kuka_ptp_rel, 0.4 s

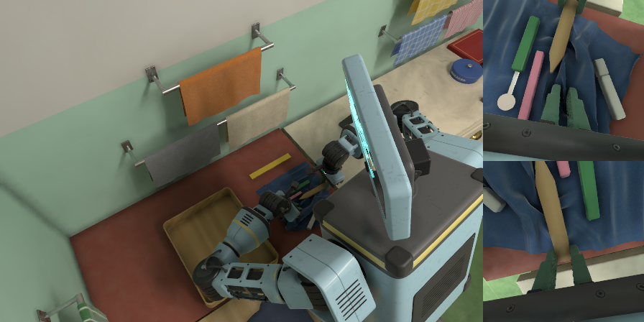R joints 84 40 -88 127 63 -90 5, 337 -139 27, -1 0 -100, 99 -15 -1, 21. L joints 71 38 -82 120 -114 56 -19, 335 14 17, -6 -59 -80, -100 9 1, 12. Torso joints 444. Base. Camera -16 511 1220, 45 -32 -83, -61 -79 -3

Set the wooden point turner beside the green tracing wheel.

R: PTP_REL {A1 0.20, A2 1.34, A3 0.30, A4 0.70, A5 0.44, A6 0.08, A7 -0.67}
R: GRIP(11.1)
L: GRIP(11.8)
